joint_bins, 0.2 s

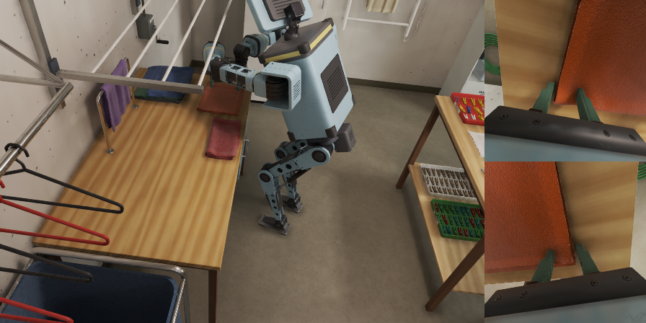R joints 101 33 -85 113 77 -85 57, 427 -90 797, -5 11 -99, 37 -92 -12, 43. L joints 110 -7 -92 50 81 -90 -100, 573 -34 798, -4 12 -99, -38 92 12, 43. Torso joints 371. Base. Camera -445 1593 1994, 32 -65 -69, -87 -48 6

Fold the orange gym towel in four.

128 128 128 128 128 128 128 99 128 128 128 128 128 128 128 100 128 128 128 128
